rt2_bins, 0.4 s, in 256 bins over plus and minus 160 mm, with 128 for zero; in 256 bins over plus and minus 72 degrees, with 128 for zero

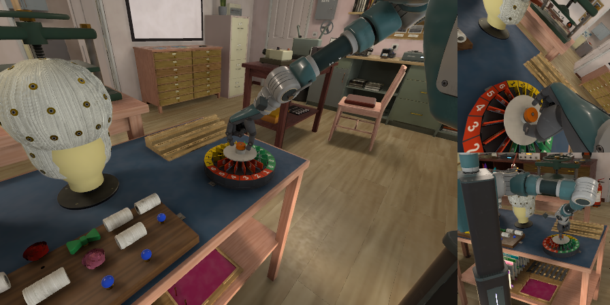R 169 -504 93, -1 0 -100, 84 -54 -1, 26, tips 14 18 125, 15 75 126, 7 44 74, -10 41 65, -22 39 59. Base. Camera 272 102 414, -10 -86 -50, -100 9 4

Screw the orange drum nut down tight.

0 128 127 129 127 129 185 188 129 129 128 128 128 128 128 128 128 128 127 129 128 128 128 128 128 128
